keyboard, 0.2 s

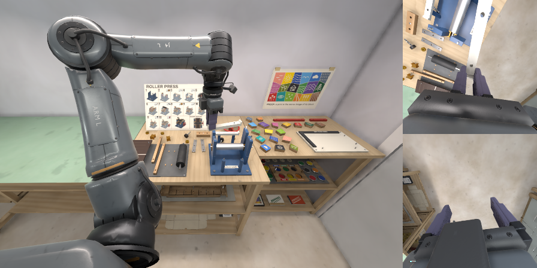R 298 343 -384, 0 100 0, 12 0 -99, 94. L 39 301 472, 0 100 0, 29 0 -96, 19. Base. Head 83 36. Camera 603, 0 59 80, 100 0 0

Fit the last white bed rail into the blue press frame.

L> d12 f14 e8 x19
